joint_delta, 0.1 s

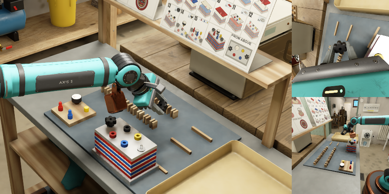R joints 20 -8 104 1 44 -133, 679 -217 205, 60 -20 -78, -76 -45 -47, 36. Base. Camera -331 -1087 1146, 60 56 -56, 71 -71 5

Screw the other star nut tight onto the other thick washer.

R549481485498654295464 B500500500
